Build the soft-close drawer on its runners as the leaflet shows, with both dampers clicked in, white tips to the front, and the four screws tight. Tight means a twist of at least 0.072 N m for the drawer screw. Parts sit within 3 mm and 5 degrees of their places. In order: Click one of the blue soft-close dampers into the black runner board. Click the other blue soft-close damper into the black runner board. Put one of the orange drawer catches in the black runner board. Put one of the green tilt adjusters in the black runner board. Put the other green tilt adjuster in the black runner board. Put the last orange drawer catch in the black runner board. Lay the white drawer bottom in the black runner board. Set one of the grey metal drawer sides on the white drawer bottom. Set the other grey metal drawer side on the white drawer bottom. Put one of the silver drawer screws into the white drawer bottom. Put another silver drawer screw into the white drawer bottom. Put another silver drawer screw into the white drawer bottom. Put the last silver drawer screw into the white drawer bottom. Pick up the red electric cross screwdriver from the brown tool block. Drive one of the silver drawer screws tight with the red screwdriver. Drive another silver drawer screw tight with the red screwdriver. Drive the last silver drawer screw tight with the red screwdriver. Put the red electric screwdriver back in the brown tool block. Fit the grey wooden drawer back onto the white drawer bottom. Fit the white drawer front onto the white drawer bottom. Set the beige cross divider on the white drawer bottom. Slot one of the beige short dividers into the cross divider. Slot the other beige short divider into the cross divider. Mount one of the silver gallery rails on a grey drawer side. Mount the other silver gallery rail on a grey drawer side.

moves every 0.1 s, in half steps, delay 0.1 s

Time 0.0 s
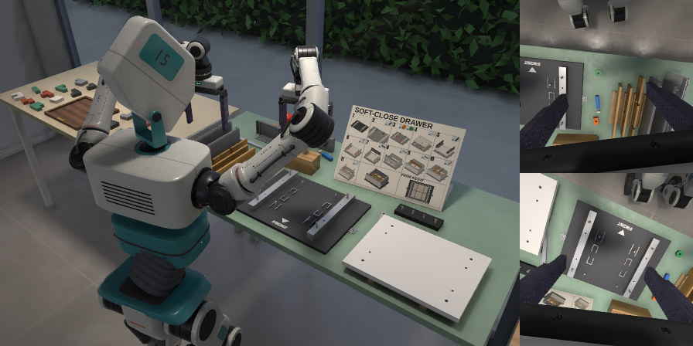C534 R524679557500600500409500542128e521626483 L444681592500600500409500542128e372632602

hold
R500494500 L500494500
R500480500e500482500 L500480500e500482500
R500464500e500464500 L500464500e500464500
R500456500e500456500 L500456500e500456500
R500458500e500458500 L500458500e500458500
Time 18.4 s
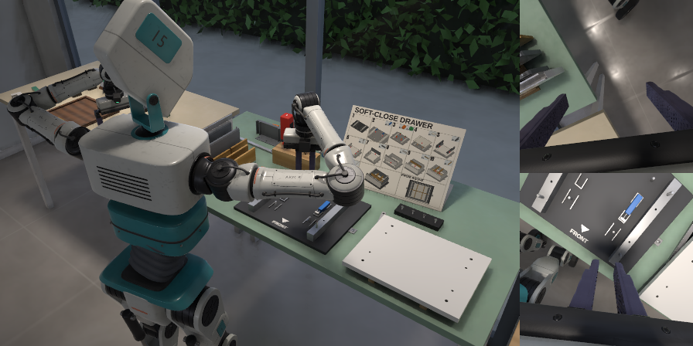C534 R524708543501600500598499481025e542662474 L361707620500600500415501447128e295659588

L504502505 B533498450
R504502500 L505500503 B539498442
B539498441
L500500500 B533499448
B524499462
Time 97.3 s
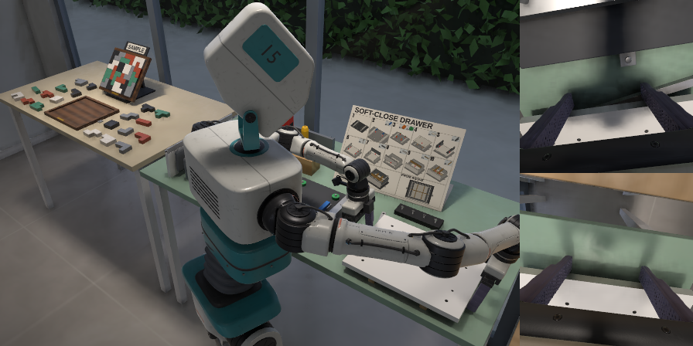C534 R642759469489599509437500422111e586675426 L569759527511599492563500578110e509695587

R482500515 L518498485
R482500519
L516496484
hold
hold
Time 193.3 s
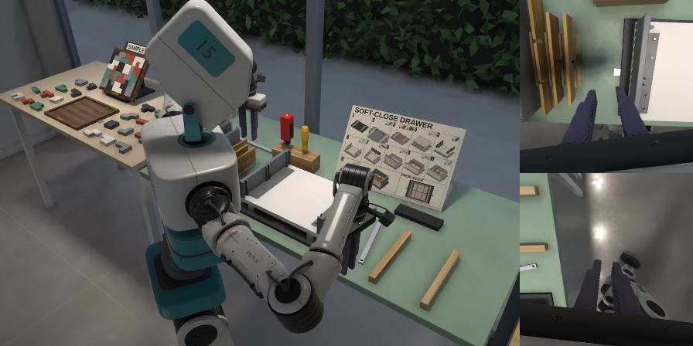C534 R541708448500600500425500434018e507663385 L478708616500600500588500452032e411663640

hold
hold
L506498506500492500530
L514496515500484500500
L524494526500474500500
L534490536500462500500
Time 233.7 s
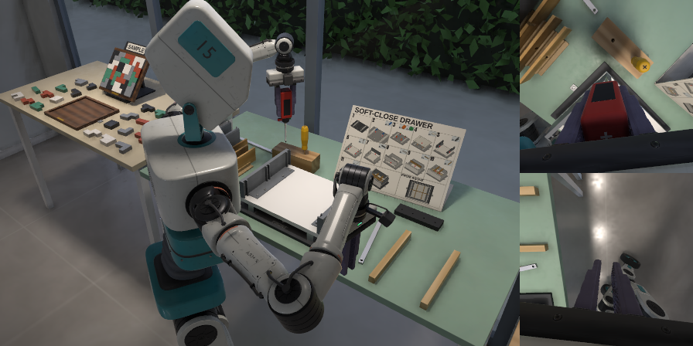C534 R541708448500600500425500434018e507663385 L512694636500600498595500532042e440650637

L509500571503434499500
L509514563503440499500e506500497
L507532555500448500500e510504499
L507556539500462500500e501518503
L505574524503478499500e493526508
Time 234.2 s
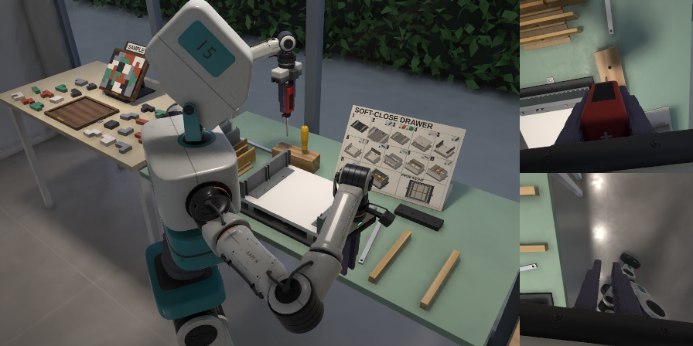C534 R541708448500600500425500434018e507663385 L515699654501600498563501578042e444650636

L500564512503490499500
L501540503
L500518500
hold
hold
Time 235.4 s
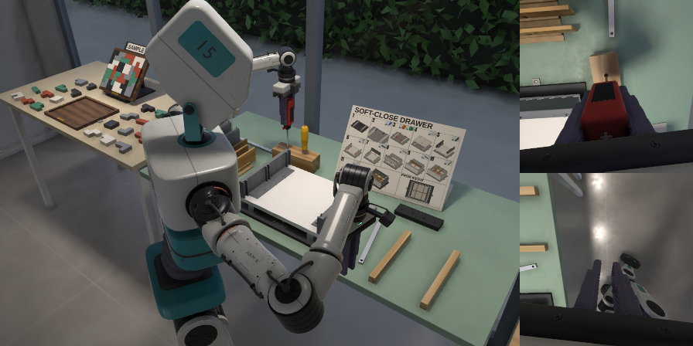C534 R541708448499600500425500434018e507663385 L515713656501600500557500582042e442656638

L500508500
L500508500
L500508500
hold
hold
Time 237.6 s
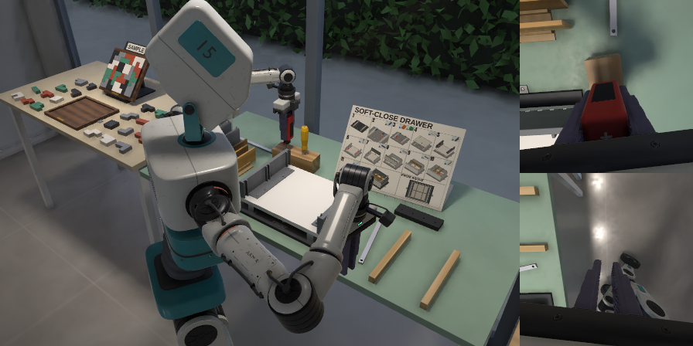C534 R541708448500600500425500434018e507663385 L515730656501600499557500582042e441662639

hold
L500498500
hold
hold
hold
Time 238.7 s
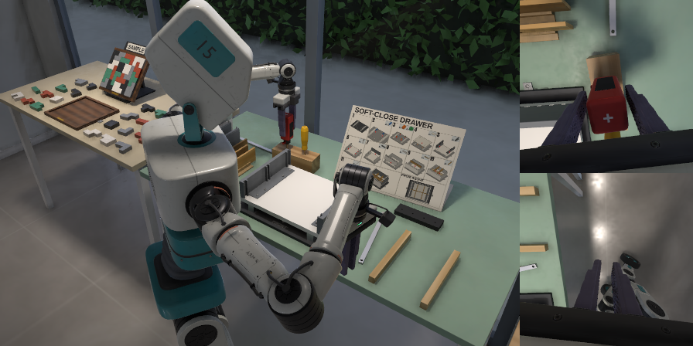C534 R541708448500600500425500434018e507663385 L515723656501600499557500582062e441659639

L500434500
L500434500
L498436499
L484440500500508500500
L467446501500520500464e476480502
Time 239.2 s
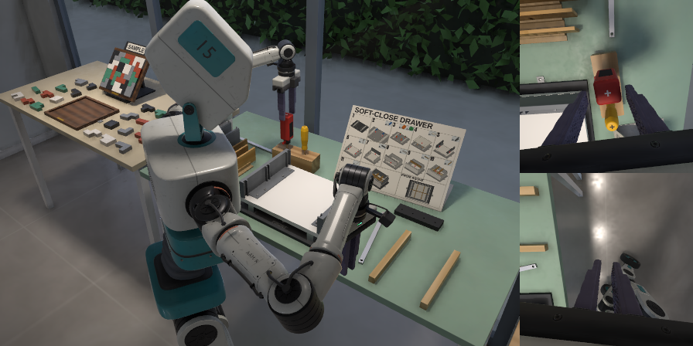C534 R541708448500600500425500434018e507663385 L514705656501600499557500582062e443654637

L442474503500534500500e450494510
L424502504502546501500e426510515
L407520503501556503500e410528514
L401528502499560502500
L398532503499562502500
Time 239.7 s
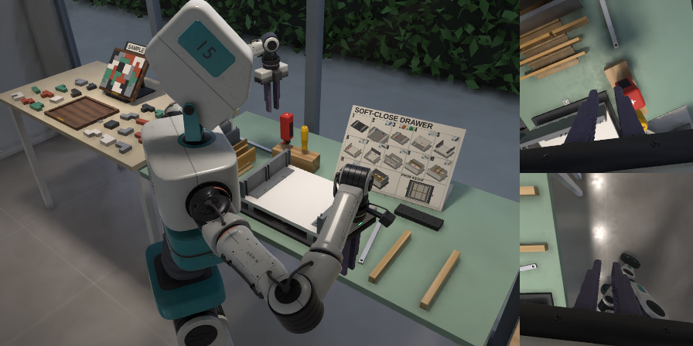C534 R541708448499600500425500434018e507663385 L497700656501600500582499557026e427654640

L397532502499564502500
L397532502499562502500
L398532503499562502500
L398530503499564502500
L398530503500562500500
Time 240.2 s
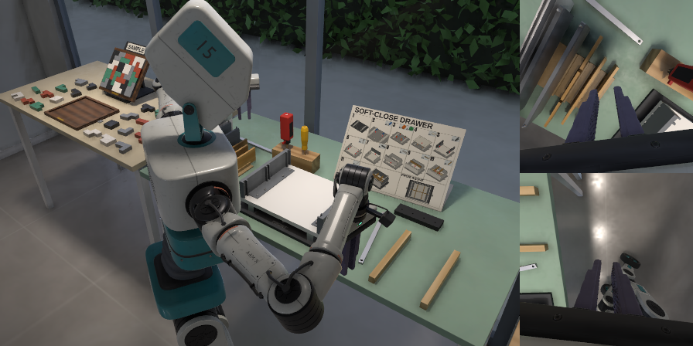C534 R541708448499600500425500434018e507663385 L469709657500600500600500500026e401666638

L401532502500560500500e418542461
L406532502499558502500e425530458
L422532503499550502500e434512459
L436534502499540502500e445496463
L458534501502526501500e462494470
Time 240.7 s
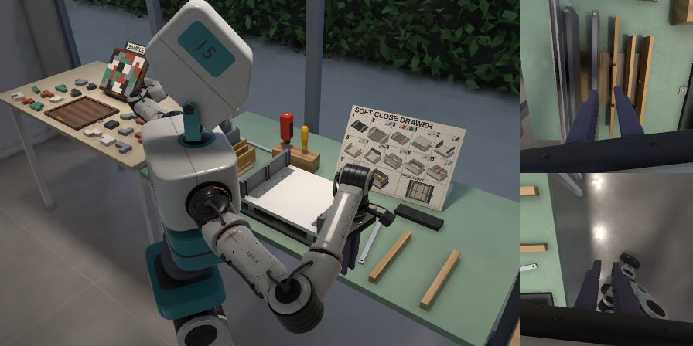C534 R541707448500600500425500434018e507663385 L443717658501600500585499448026e379674627

L478530501502514501500e478496482
L492518502500506500500
hold
hold
hold
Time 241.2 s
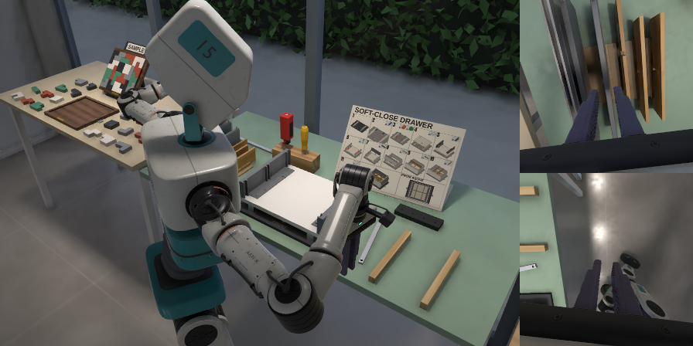C534 R541708448499600500425500434018e507663385 L437724658500600500578500437026e373673623

L500518500
L501536498
L499540497
L499534497
L500522500
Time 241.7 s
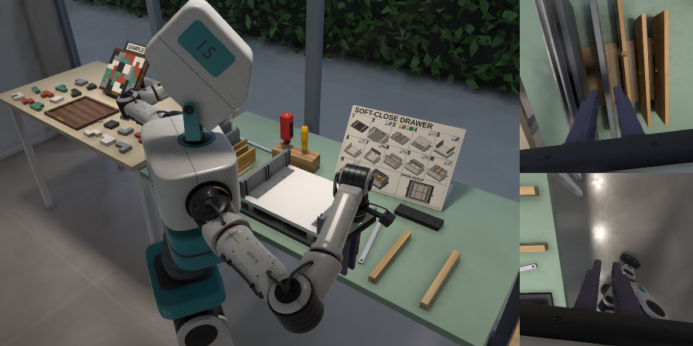C534 R541708448500600500425500434018e507663385 L437729658500600500578500437026e372673622

hold
L500500500
hold
hold
L500504500
L500510500
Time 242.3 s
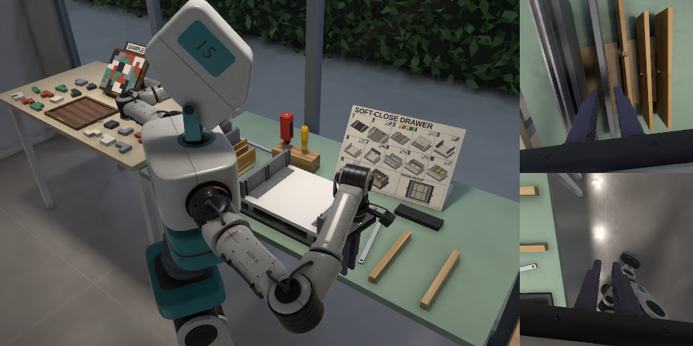C534 R541708448500600500425500434018e507663385 L437732657500600500578500437026e371673621

L500512500
L500510500
L500510500
L500512500
L500512500
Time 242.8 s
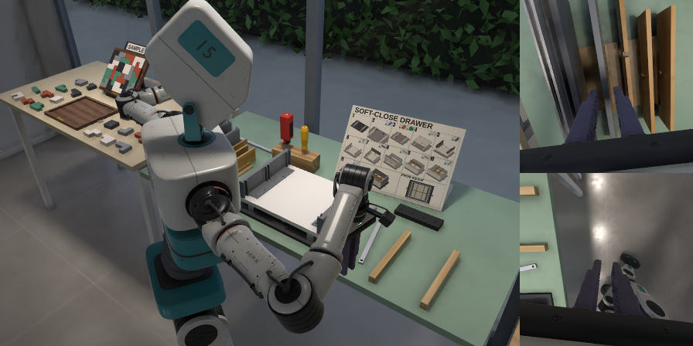C534 R541708448500600500425500434018e507663385 L437735657500600500578500437026e371673621

L500512500
L500512500
L500510500
L500510500
L500512500
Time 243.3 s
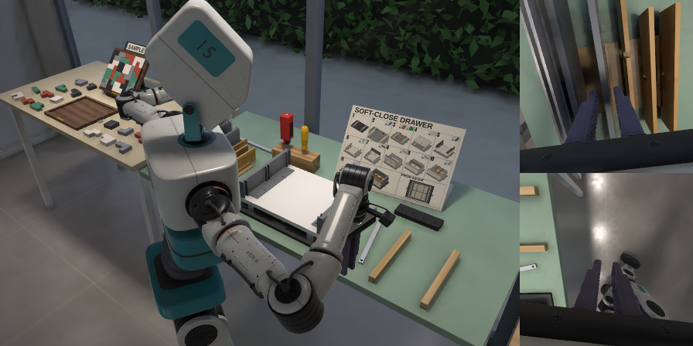C534 R541708448500600500425500434018e507663385 L437738657500600500578500437026e371673621

L500512500
L500510500
L500510500
L500512500
L500512500e503506502
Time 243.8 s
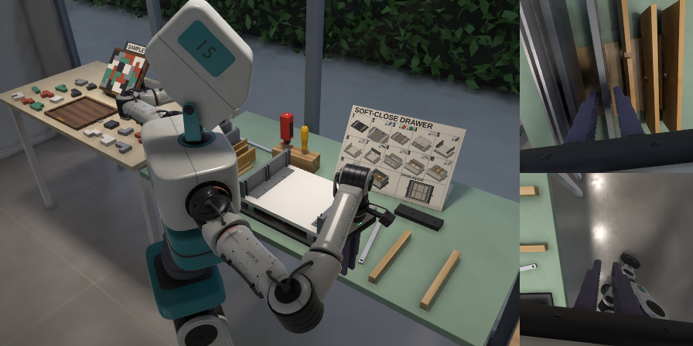C534 R541708448500600500425500434018e507663385 L437742657500600500578500437026e371673621

L500510500e503506502
L500510500e503502502
L500510500e503498502
L500512500e503500502
L500510500e502500501
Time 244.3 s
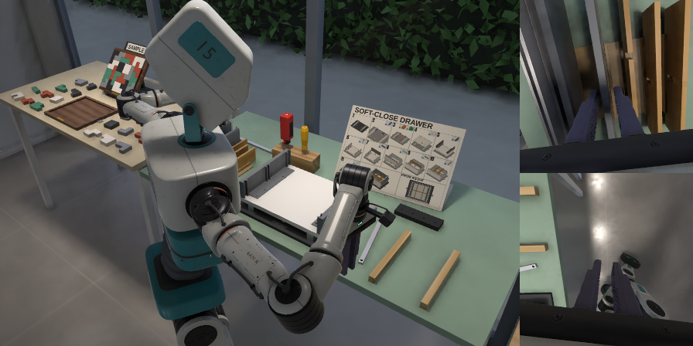C534 R541707448500600500425500434018e507663385 L437745657500600500578500437026e371673621

Le502500501
hold
hold
L500500500498500499474
hold
L500500500500500500500
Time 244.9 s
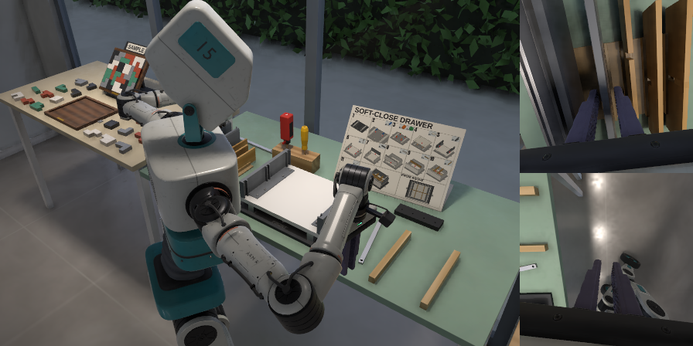C534 R541708448499600500425500434018e507663385 L437746657500600500578500437026e371673621

hold
hold
hold
L500480500
L500458500
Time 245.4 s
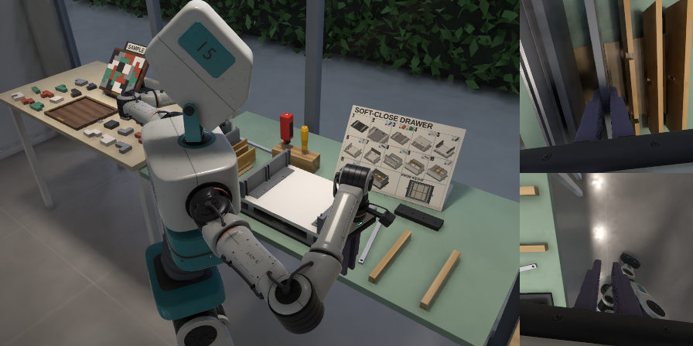C534 R541708448500600500425500434018e507663385 L437745657500600500578500437012e371673621

L500436500
L501416498e503506502
L506402497500498500500
L516398493500492500500
L537408480499484502500
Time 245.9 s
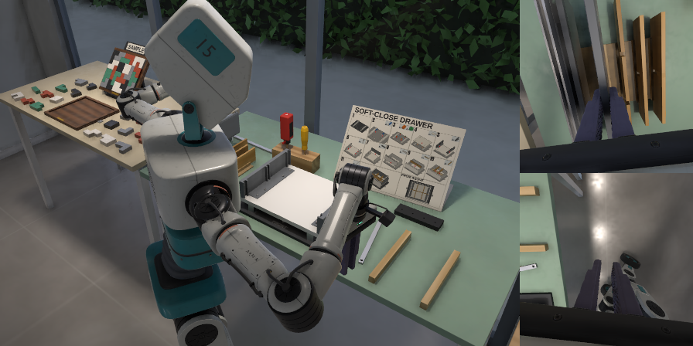C534 R541708448500600500425500434018e506662385 L438724657501600500579499438012e372673622

L563422468499476502500
L581450457500468500500
L591474452500462500500
L597488450500460500500
L599496450500460500500
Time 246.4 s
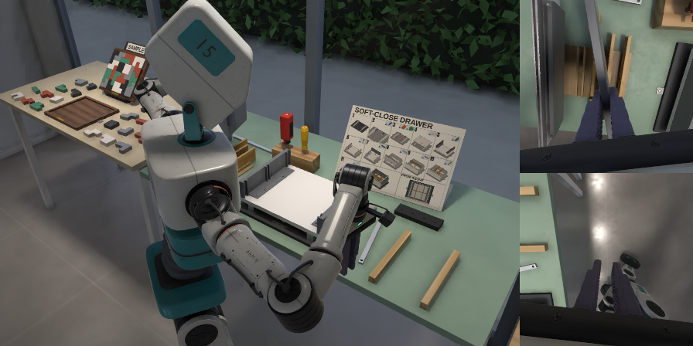C534 R541708448500600500425500434018e506662385 L458709647500600500593500463012e387669632

L599498450501460498500
L598498449499458497500
L598496449498458499500
L598496449498460499500
L598496449501460498500
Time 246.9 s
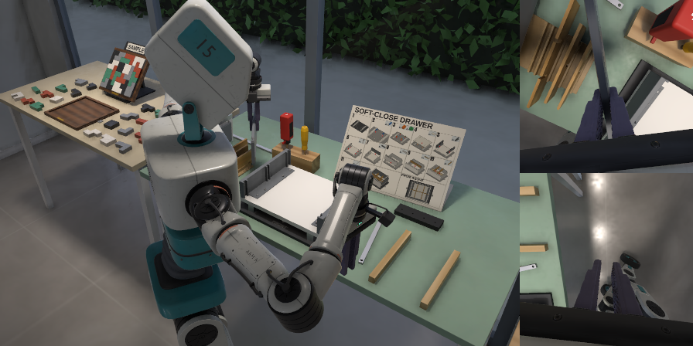C534 R541708448500600500425500434018e506662385 L485709633499600500600501502012e411664640

L598496449501460498500
L598496449501460498500
L597498450500458500500
L597498450498458499500e596482475
L598498449499460497500
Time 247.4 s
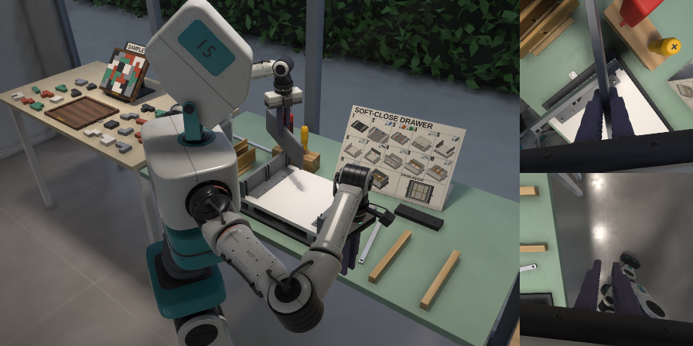C534 R541708448500600500425500434018e506662385 L512708618499600499591501540012e440661639

L598496449501460498500
L597498450501460498500
L593504453501462498500
L583512458501466498500
L558520472501476498500
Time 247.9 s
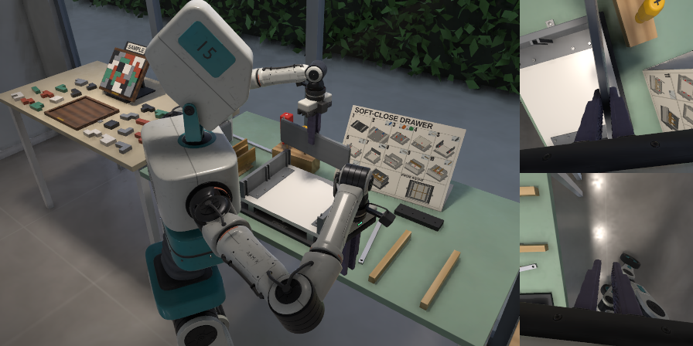C534 R541708448500600500425500434018e507663385 L538709605499600500570501571012e466657627

L532522484501486498500
L512512495
hold
L499498502
hold
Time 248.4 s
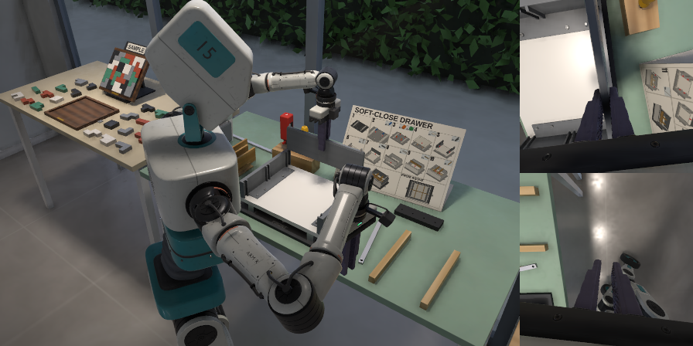C534 R541708448500600500425500434018e507663385 L545713602500600500563500578012e474659622

L500500500
L500504500
L500508500
L500510500
L500510500
L500508500
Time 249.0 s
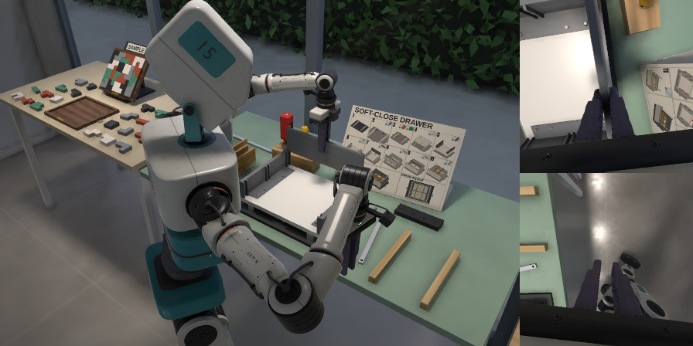C534 R541708448499600500425500434018e507663385 L545715601500600500563500577012e474660622

L500508500
L500510500
L500508500498500499500e495500504
L501504498e496496502
L501500498
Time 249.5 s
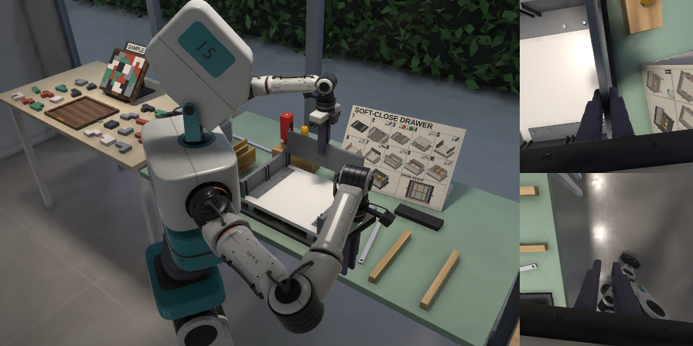C534 R541708448500600500425500434018e507663385 L545718602500600500563500578012e473661622

hold
hold
L501510498
L501524498
L501534498
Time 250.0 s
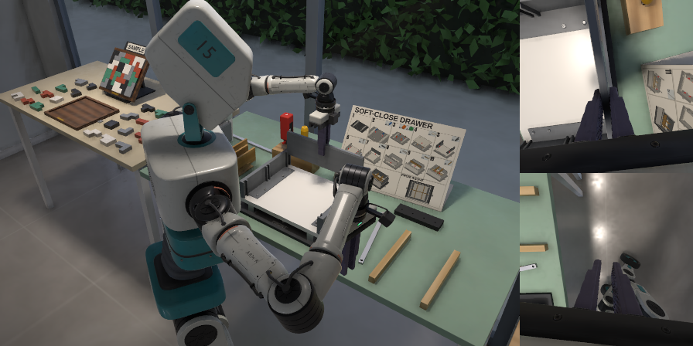C534 R541708448500600500425500434018e507663385 L545719602500600500563500578012e473661622

L501534498
L501534498
L501532498
L503528499
L503522499
